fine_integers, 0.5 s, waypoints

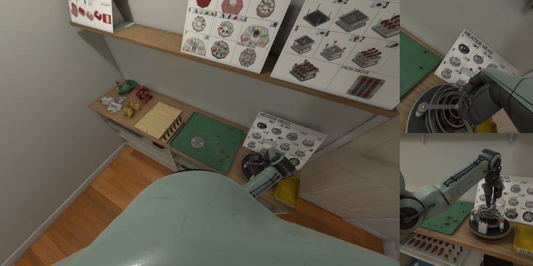R 373 -436 1035, 1 0 -100, 77 -63 1, 24, tips 19 35 148, 31 77 150, 8 77 150, -13 48 80. Base. Camera 101 -7 1807, 56 -5 -83, -10 -100 0
37268,-43593,103533,28342,13453,71,2356,1936,3468,14838,3091,7738,15011,759,7729,14970,-1336,4797,7989,0,0,0

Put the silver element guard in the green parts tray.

37273,-43545,100950,28341,13448,53,2322,1950,3479,14849,3089,7679,15009,756,7713,14966,-1335,4797,7958,18,4,4
